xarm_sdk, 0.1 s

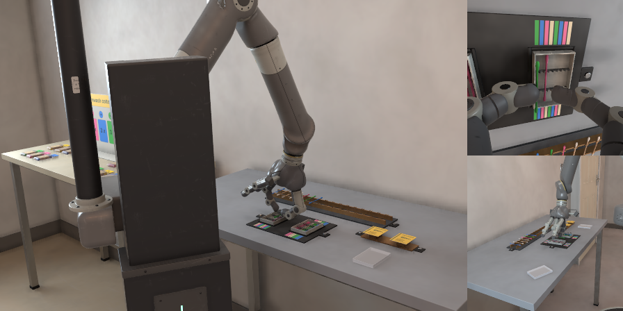R 240 -378 33, 26 14 -96, 84 45 29, 13, tips 0 -19 158, 30 123 158, 0 17 160, -30 123 158. Base. Camera -1118 135 580, 93 -26 -24, -28 -96 -5
arm.set_servo_cartesian([239.9, -377.9, 32.9, 163.0, 0.1, 118.4])
arm.set_gripper_position(72)
arm.move_thumb(0.0, -19.0, 157.8)
arm.move_index(30.3, 122.9, 158.1)
arm.move_middle(0.0, 17.2, 160.3)
arm.move_ring(-30.3, 123.0, 158.1)
base.move(0.0, 0.0, 0.0)

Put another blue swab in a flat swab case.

arm.set_gripper_position(75)
arm.move_thumb(0.0, -18.9, 158.0)
arm.move_index(30.3, 124.8, 157.2)
arm.move_middle(0.0, 16.8, 160.2)
arm.move_ring(-30.3, 124.8, 157.1)
base.move(0.2, 0.0, 0.0)
